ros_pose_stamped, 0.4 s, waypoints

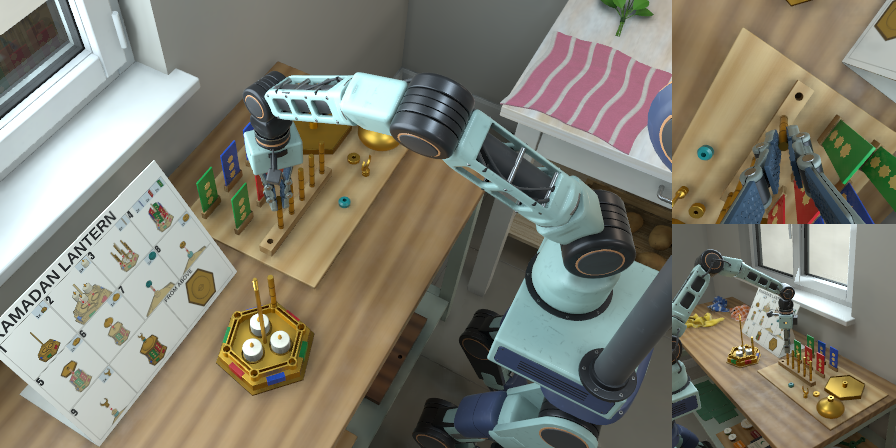R 595 58 125, 0 0 -100, 65 76 0, 10. Base. Camera 70 757 1242, 29 -51 -81, -87 -50 1
pose: {position: {x: 0.5954, y: 0.0576, z: 0.1248}, orientation: {x: -0.349, y: -0.937, z: -0.001, w: 0.000}}
gripper: {position: 0.0105}
base: {forward: 0.0000, left: 0.0000, turn_left: 0.000}

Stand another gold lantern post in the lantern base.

pose: {position: {x: 0.5945, y: 0.0625, z: 0.1701}, orientation: {x: -0.349, y: -0.937, z: -0.002, w: 0.000}}
gripper: {position: 0.0000}
